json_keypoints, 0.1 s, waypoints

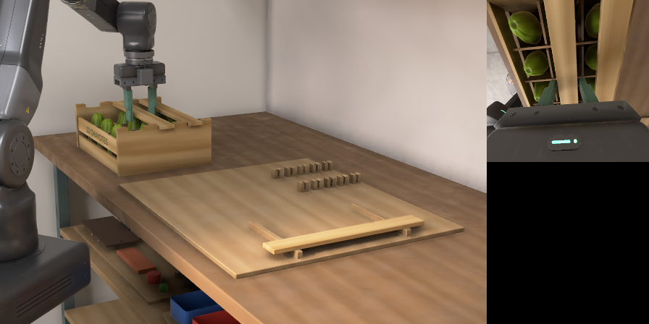R 607 22 98, 0 0 -100, 79 -61 0, 45. Camera -1004 -939 505, 88 38 -27, 40 -92 1
{"arm": {"points": [606.6, 22.5, 218.3, 581.0, 42.2, 98.3, 632.5, 2.7, 98.4]}}

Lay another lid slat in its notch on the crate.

{"arm": {"points": [606.6, 22.0, 218.1, 582.7, 40.6, 98.2, 630.1, 4.3, 98.0]}}
